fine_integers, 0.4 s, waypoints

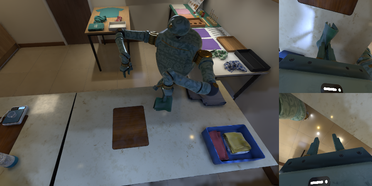R 461 -270 149, 0 -1 -100, 100 1 0, 44. L 539 183 245, 11 6 -99, -70 -71 -12, 8. Base. Camera 1045 380 981, -47 -40 -79, -64 77 -1
46055,-26971,14943,22059,22287,-65,4447,53893,18308,24500,-28157,11565,-1159,775,0,0,0

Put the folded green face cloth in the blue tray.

46053,-26978,14942,22062,22287,-62,4447,48986,31959,25728,-27560,11458,-1206,431,-11,17,-5
